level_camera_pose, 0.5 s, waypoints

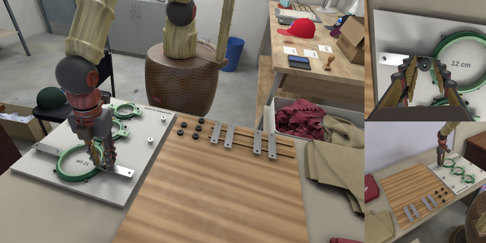R -213 498 406, 0 100 0, -99 0 13, 33. Base. Camera 559, 3 64 77, 100 -4 0
R447625352500600500401500513033 B500500500

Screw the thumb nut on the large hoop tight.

R447625351500600499453499412033 B500501500
